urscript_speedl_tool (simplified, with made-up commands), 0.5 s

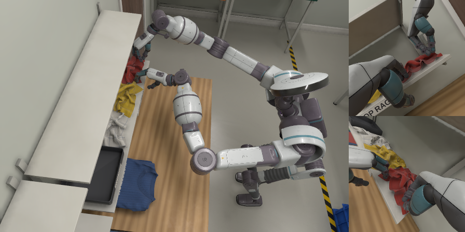R -123 1070 1187, -3 100 -1, -90 -3 -44, 0, tips 20 49 151, 31 65 155, 5 63 154. L -99 1119 1035, -56 81 14, 79 58 -19, 59, tips 21 -19 153, 30 -98 155, 6 -98 155. Base. Camera 2194, 5 81 58, 100 -7 0

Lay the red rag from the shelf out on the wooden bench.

right: speedl(in_tool([0.007, -0.024, -0.015, -0.16, -0.01, 0.11]), a=5)
right: rq_move(239)
right: set_thumb([0.001, -0.011, 0.002])
right: set_index([0.000, 0.017, 0.000])
right: set_middle([0.000, 0.018, 0.000])
left: speedl(in_tool([0.000, 0.000, 0.000, 0.00, 0.00, 0.00]), a=5)
left: rq_move(131)
left: set_thumb([0.000, 0.000, 0.000])
left: set_index([0.000, 0.000, 0.000])
left: set_middle([0.000, 0.000, 0.000])
set_base([0.000, 0.000, 0.000])
